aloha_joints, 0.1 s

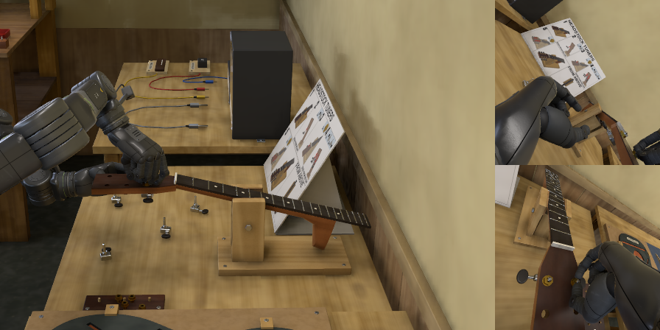R joints 132 7 -104 86 88 -98 113, 535 -10 195, 1 0 -100, 77 -64 0, 2, tips 15 34 107, 19 57 108, 7 45 63, -10 43 56, -22 42 51. L joints 76 62 -93 132 140 57 21, 520 135 152, 57 -81 14, -81 -58 0, 14, tips 15 -26 125, 15 -67 126, 6 -43 74, -10 -40 66, -22 -39 60. Torso joints 175. Base. Camera 295 -1468 865, 28 88 -39, 96 -30 2
[1.327, 1.090, -1.627, 2.300, 2.449, 0.995, 0.373, 0.15, 0.015, -0.026, 0.125, 0.015, -0.067, 0.126, 0.006, -0.043, 0.074, -0.010, -0.040, 0.066, -0.022, -0.039, 0.060, 2.305, 0.119, -1.819, 1.508, 1.540, -1.710, 1.970, 0.02, 0.015, 0.034, 0.107, 0.019, 0.057, 0.108, 0.007, 0.045, 0.063, -0.010, 0.043, 0.056, -0.022, 0.042, 0.051, 0.175, 0.000, 0.000, 0.000]

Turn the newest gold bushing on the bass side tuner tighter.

[1.328, 1.090, -1.627, 2.300, 2.450, 0.994, 0.372, 0.15, 0.015, -0.026, 0.125, 0.015, -0.066, 0.125, 0.006, -0.044, 0.074, -0.010, -0.040, 0.066, -0.021, -0.039, 0.060, 2.304, 0.113, -1.820, 1.503, 1.545, -1.715, 1.977, 0.00, 0.019, 0.044, 0.102, 0.020, 0.048, 0.103, 0.007, 0.045, 0.064, -0.010, 0.043, 0.056, -0.022, 0.041, 0.052, 0.175, 0.000, 0.000, 0.000]
